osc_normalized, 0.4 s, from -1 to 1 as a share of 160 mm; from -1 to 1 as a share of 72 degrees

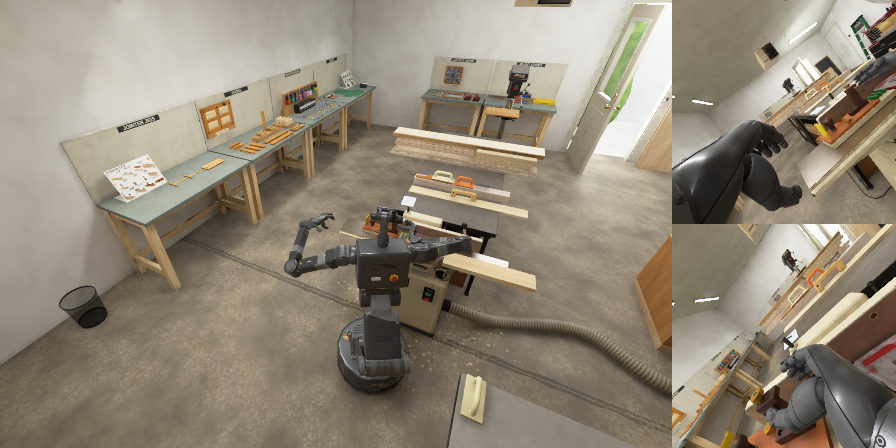R 518 -245 965, 78 62 -7, 63 -78 0, 57, tips 15 11 125, 21 83 126, 4 83 126, -13 84 122, -28 85 109. L 487 287 1010, 43 -45 -78, -54 56 -62, 58, tips 15 -10 124, 21 -83 125, 4 -83 125, -13 -83 121, -27 -86 109. Base. Camera -1254 297 2289, 80 -2 -59, -4 -100 -1

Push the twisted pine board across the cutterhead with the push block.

[0.027, 0.042, -0.012, 0.000, 0.000, 0.000, -0.18, 0.000, 0.000, 0.000, 0.000, 0.000, 0.000, 0.000, 0.000, 0.000, 0.000, 0.000, 0.000, 0.000, 0.000, 0.000, -0.002, -0.001, 0.001, 0.000, 0.000, 0.000, -0.20, 0.000, 0.000, 0.000, 0.000, 0.000, 0.000, 0.000, 0.000, 0.000, 0.000, 0.000, 0.000, 0.000, 0.000, 0.000, 0.000, 0.000, 0.000]
